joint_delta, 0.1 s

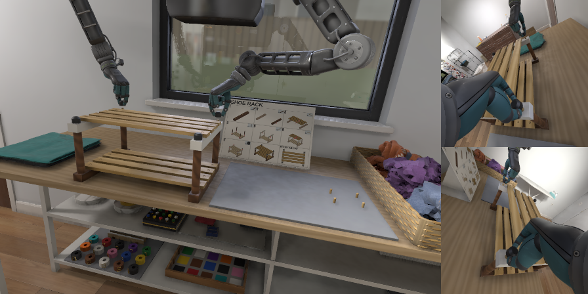R joints -3 104 -98 123 -125 -29 142, 6 -379 242, 0 1 -100, 45 89 1, 10, tips 15 29 124, 15 64 125, 7 45 62, -10 43 55. L joints 24 45 -126 136 -35 -65 60, 5 43 243, -1 -1 -100, -45 89 -1, 10, tips 15 -30 124, 15 -66 125, 7 -45 63, -10 -43 56. Torso joints 709. Base. Camera 986 254 426, -93 -18 -31, -22 97 8

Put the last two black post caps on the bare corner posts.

R501491500492504501497490t501510498i501489497m500499501r500499501 L496499501491496506505490t501491498i501510498m500500500r500500500 B500500500
